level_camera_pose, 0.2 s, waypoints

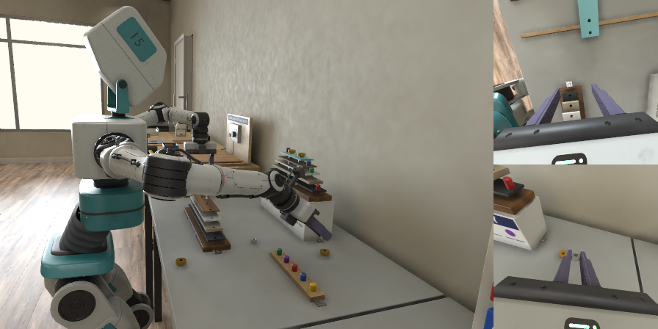R 241 381 919, 68 65 35, 46 -1 -89, 21. L -185 355 1374, 0 100 0, 94 0 33, 79. Base. Camera 477, 1 20 98, 100 -4 0
R560595480568565535546499411021 L454589594500600500594500533079 B500500500

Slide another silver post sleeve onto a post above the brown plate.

R550593488561564546560500420000 L453590606500600500594500533079
